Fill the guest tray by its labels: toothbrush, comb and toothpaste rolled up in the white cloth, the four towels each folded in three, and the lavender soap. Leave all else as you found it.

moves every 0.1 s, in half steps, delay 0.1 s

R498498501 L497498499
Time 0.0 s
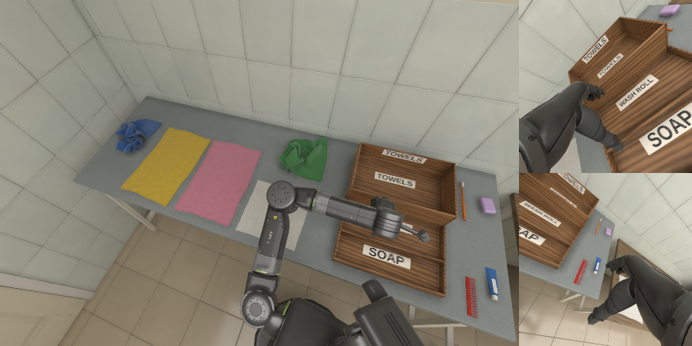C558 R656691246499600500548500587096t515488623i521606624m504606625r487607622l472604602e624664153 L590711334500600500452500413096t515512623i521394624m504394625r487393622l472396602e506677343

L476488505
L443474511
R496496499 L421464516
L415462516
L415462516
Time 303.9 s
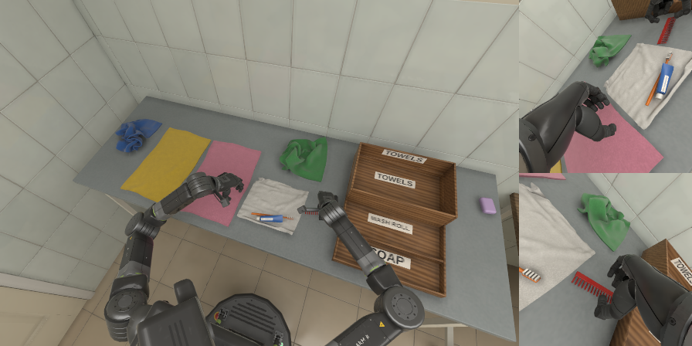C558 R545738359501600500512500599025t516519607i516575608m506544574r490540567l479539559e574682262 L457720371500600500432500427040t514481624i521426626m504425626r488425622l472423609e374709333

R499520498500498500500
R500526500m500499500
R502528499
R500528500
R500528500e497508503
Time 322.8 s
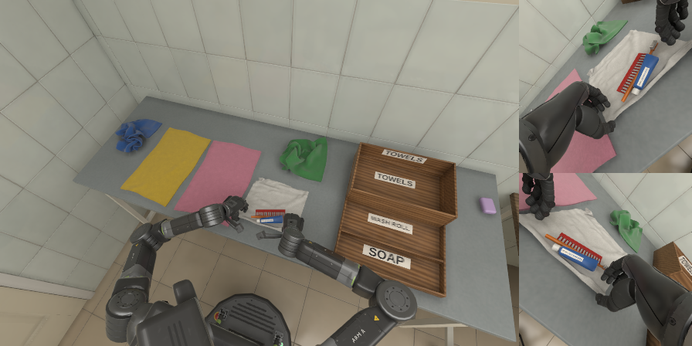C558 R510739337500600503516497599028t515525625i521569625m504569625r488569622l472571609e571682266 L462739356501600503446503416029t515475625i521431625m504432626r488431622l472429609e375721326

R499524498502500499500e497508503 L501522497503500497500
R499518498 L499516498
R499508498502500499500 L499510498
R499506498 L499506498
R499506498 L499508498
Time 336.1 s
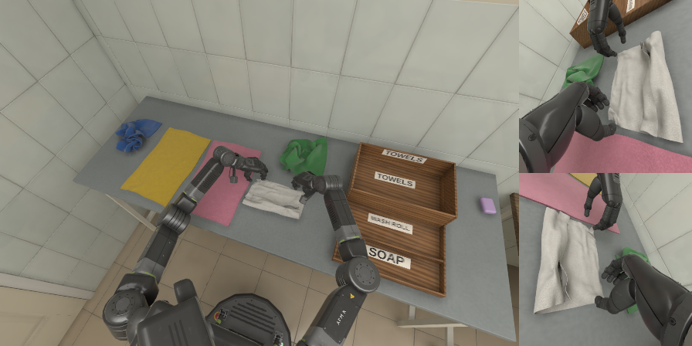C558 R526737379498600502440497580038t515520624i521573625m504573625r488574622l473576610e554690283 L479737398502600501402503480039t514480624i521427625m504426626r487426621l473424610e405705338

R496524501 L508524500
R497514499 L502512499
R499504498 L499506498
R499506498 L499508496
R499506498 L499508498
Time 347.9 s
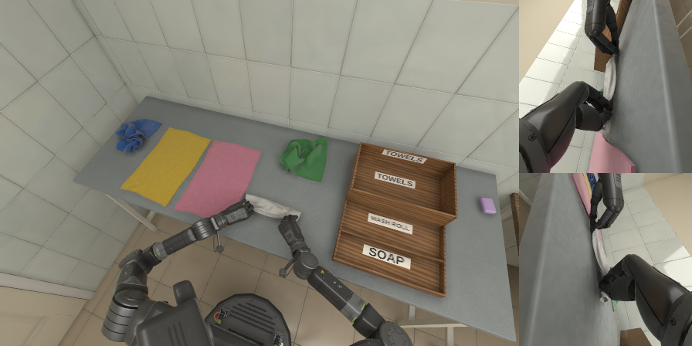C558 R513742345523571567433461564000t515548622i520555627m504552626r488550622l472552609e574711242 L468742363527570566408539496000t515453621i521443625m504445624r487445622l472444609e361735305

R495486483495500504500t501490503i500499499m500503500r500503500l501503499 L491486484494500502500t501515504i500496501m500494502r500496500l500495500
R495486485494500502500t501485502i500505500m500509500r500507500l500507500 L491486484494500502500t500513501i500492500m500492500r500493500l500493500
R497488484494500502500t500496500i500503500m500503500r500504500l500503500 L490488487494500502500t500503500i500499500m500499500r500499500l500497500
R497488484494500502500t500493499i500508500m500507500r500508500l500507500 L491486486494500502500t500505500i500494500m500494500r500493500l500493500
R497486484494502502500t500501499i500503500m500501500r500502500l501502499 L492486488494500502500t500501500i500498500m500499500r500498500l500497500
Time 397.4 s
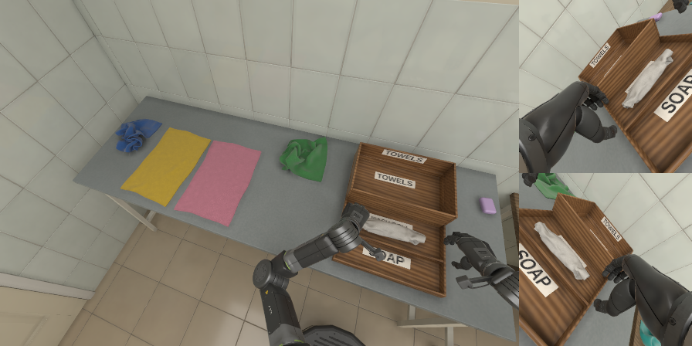C558 R640710303506598516502484599050t515514624i522579625m504579625r487579622l472581610e686692215 L567710331506598517435517426049t515485624i521421626m504421625r487421622l472419609e492718289

L499498498
hold
hold
B500503500
B500508500
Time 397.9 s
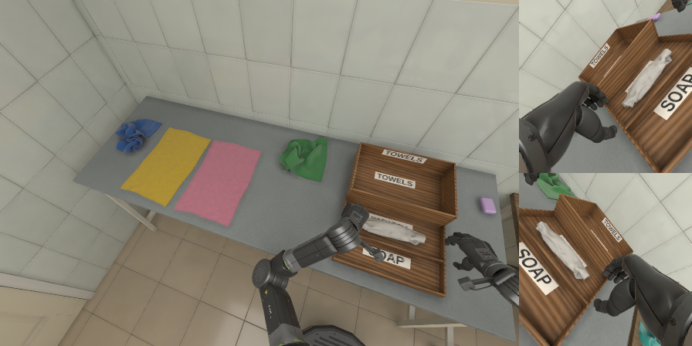C558 R640709303506599516501484599050t515514624i522579625m504579625r487579622l472581610e687691215 L567709331506599516435516425049t515485624i521421626m504421625r487420622l472418609e492717289

Lt500501500 B500513500
B500519500
B500525500
B500531500
B501535500
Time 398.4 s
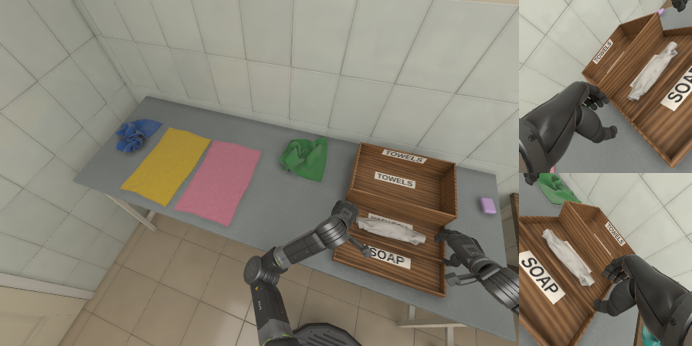C558 R631709307506599516501484599050t515514624i522579625m504579625r487579622l472581610e679691218 L558709334506599516435516425050t514486624i521421626m504421625r487420622l472418609e484717292

B501540500
L498498501 B500544500
B500549499
B501553499
B501557500
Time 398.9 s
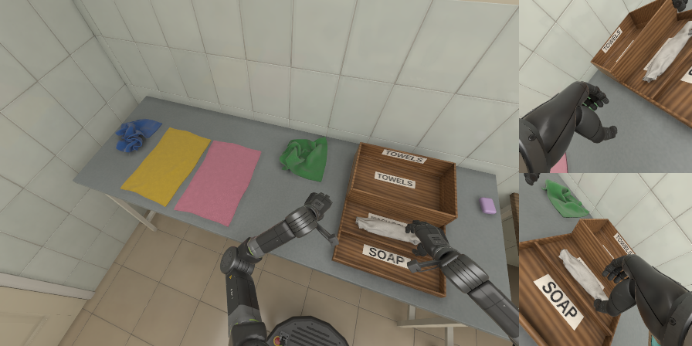C558 R606709316506599516501484599050t515514624i522579625m504579625r487579622l472581610e653691228 L534709344506598516435516426050t514486624i521421626m504421625r487420622l472418609e458717303

B500561500
B500563500
B501565500
B501567500
B500570499
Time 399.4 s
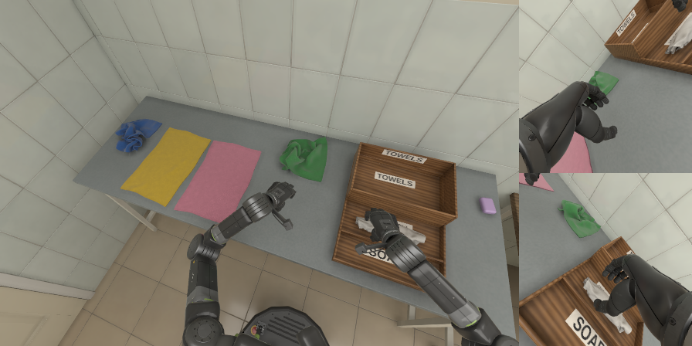C558 R574709329506599516501484599050t515514624i522579625m504579625r487579622l472581610e620691241 L501709357506598516435516426050t514486624i521421626m504421625r487420622l472418609e426717316

B500570500
B501571500
B501571500
B501571499
B501571500
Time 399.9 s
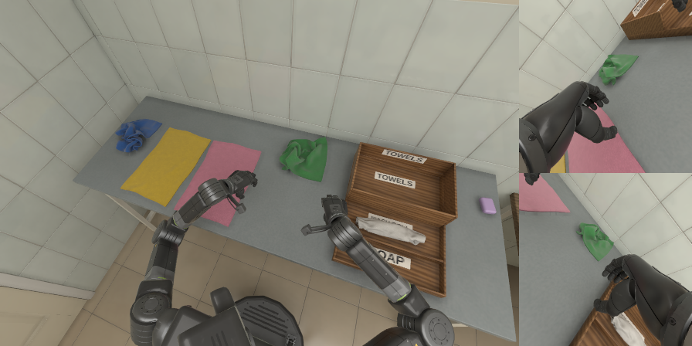C558 R538709344506599516501484599050t515514624i522579625m504579625r487579622l472581610e584691255 L465709372506599516435516426050t514486624i521421626m504421625r487420622l472418609e390717330

B500570500
B500567500
B501566499
B501564500
B500560500
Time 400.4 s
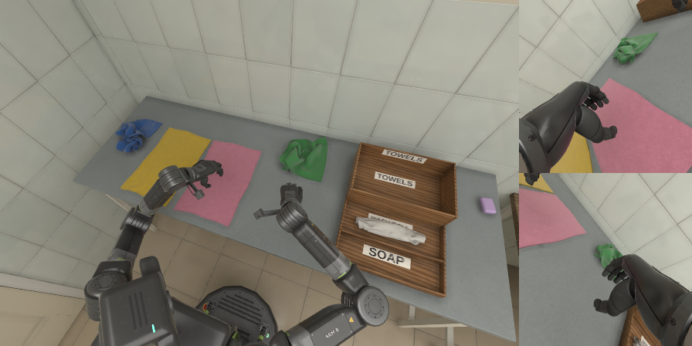C558 R504709358507599516501484599050t515514624i522579625m504579625r487579622l472581610e550691269 L431709386506599516435516426050t514486624i521421626m504421625r487420622l472418609e356717344

B500558500
B501554499
B501550500
B500545500
B500541500
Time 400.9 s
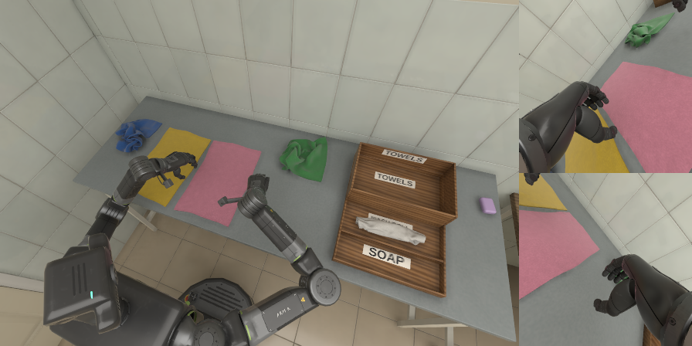C558 R477709369507599516501484599050t515514624i522579625m504579625r487579622l472581610e524691280 L404710396506599516435516426050t514486624i521421626m504421625r487420622l472418609e329717355

B500537499
B500532500
B500526500
B501521500
B501515500
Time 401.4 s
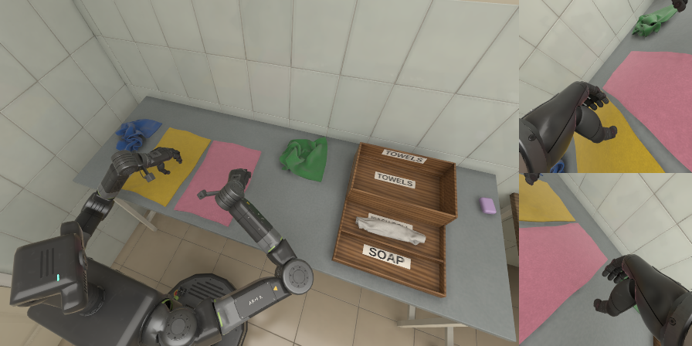C558 R462709374507599516501484599050t515514624i522579625m504579625r487579622l472581610e510691285 L390710402506599516435516426050t514486624i521421626m504421625r487420622l472418609e316717360

B500509500
B500504500
hold
hold
R499498498
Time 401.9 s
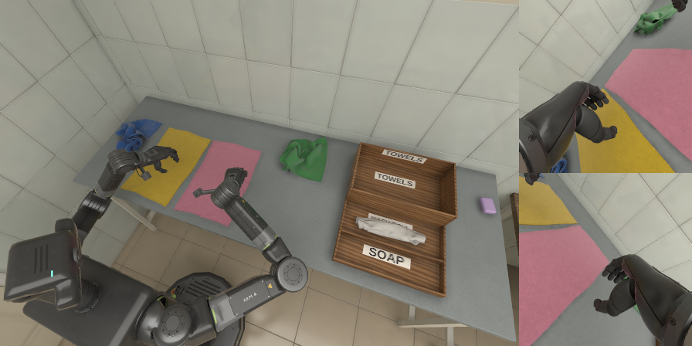C558 R460709375506599516501484599050t515514624i522579625m504579625r487579622l472581610e506691287 L388709403506598516435516426050t514486624i521421626m504421625r487420622l472418609e312717362

hold
hold
R494518502497506503500 L511518495496494499500
R489540504495512506500t500501500 L524540490494488500500t501498500i500501500r500501500l500501500
R485552507494514506500i499499500 L530552489492486500500t501499500m500501500
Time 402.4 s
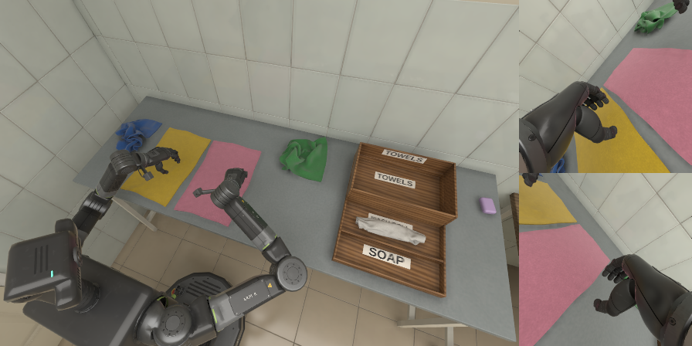C558 R459714376505599514506486599050t515514624i522579625m504579625r487579622l472581610e505693288 L390714402506599514438514423050t515486624i521421626m504421625r487421622l472419609e314719362

R485550507494514506500i499500500l500499500 L530550489492486500500
R485548507494514506500i500499500m500499500 L529548487492486500500
R485550505494514506500m499500500r500499500 L529548487491486499500t500499500i500501500
R487548504494512506500t501505500i500498500m500499500 L527548487491486499500m500501500
R487548504495512504500t500501500m500499500 L528550489492486500500r500501500l500501500
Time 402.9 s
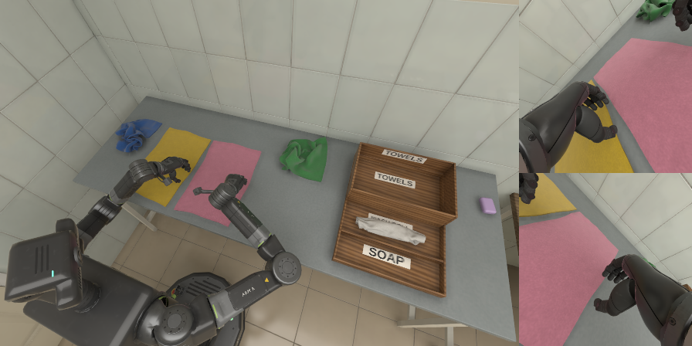C558 R455726377501600508518492598048t515515624i521578625m504578625r487579622l472581610e502699291 L397726400505600507448508415048t515484624i521422626m504422625r487421622l472419609e319725359

R485550507493514504500t500504500i500498500 L528548489492486500500
R487548506494514506500t500499500i500500501 L526546490492488500500
R490534503e491512505 L515534493496492499500
R496520499 L505522494
R499512498i500500499 L499512496
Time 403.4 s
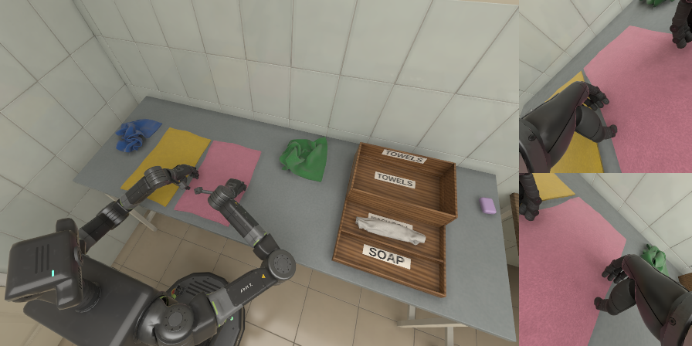C558 R452738379497600503527498596045t515517624i521578626m504578625r487578622l472581610e498704294 L403738398504600501457502410047t515484624i521423626m504422625r487422622l472420609e325730356

R499512498i500500499 L497512499
R499512498 L498514501
R499514498 L500514500
R499514498 L499512498
R499512498 L499510498
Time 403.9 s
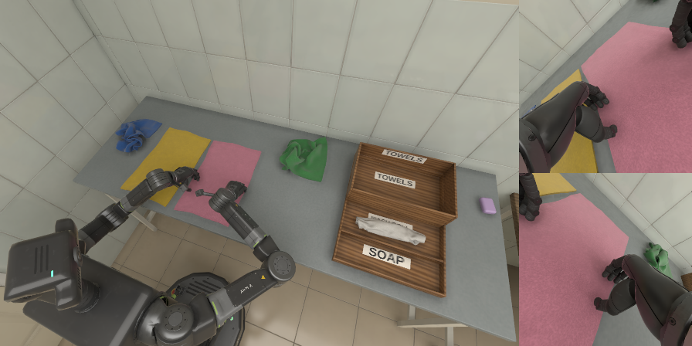C558 R452742379497600503527498596045t515517624i521577625m504578625r487578622l472581610e498706293 L403742397504600501457503410047t515484624i521423626m504422625r487422622l472420609e324732354

L497506499
hold
hold
R498502501 L499502498498500501500
R498504501t500501500i500498500m500498500r500498500l501499500 Lt499498500i500502500m500502500r500502500l500502500
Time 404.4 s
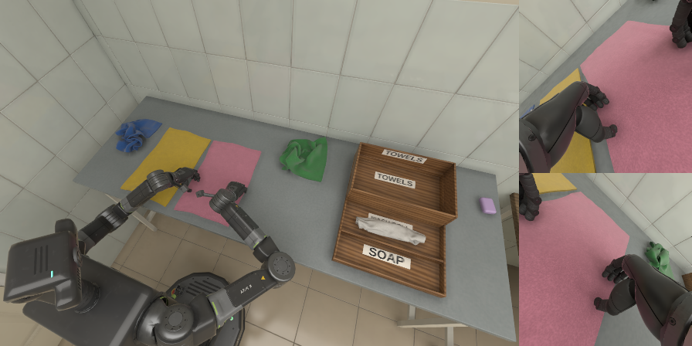C558 R453743379497600503527497596045t515517624i521577625m504578625r487578622l472581610e498707292 L403743397504600501457503410046t516484624i521423626m504422625r487422622l472420609e324732353

Rt500508500i500497500r500494500l501494500 L499502498498500501500t500493499i500504499r500506500l500506500
Rt501517497i500492499m500496499 Lt501484498i500509499m500504499
R499502498t502524495i500489498m500494499r500495500l500495500 Lt502479496i500511498m500506499r500505500l500505500
Ri500489498m500493499r500496500l500496500 Lt501481496i500511498m500507499r500504500l500504500
Rt501509498i500494499r500496500l500495500 Lt500490498i500507499m500506500r500505500l500505500
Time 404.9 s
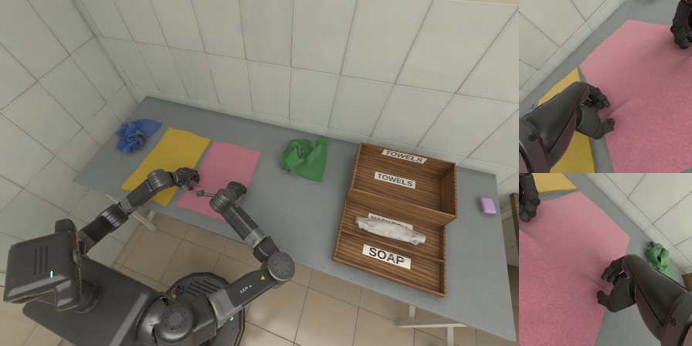C558 R453744379497600503527497596016t516537620i521567624m504571624r487571622l473574610e498707293 L403744397504600500457502410018t517464621i521434624m504428624r487429622l472427609e324732353

Rt499498501i500498500r500495500l500494500 Lt499500501i500503500m500504500r500506500l500506500
Rt499495502i500501501l500497500 Lt499504502i500500501r500503500l500503500
Rt499491503i500503501m500500501r500500499l500501500 Lt499509502i500496501m500500501r500499500l500499500
Rt499488503i500505501m500502501r500504500l500504500 Lt499513502i500493501m500498501r500495500l500495500
Rt499487503i500506502r500505500l500505500 Lt499513502i500493501m500497501r500495500l500495500
